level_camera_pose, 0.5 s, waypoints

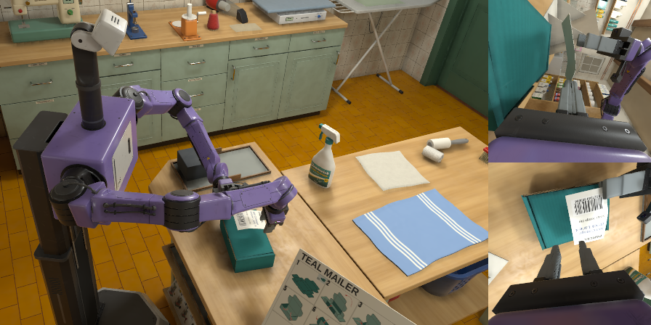R 178 1099 1084, -8 95 29, -26 -30 92, 36. L 69 1124 1154, 30 0 -95, 0 -100 0, 0. Base. Camera 2111, 6 62 79, 100 -9 0
R545775521492595529474470592036 L517781539530500405500400500000 B500500500

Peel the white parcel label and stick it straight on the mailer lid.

R543779526495598518474482595036 L517787538526500403500400500000
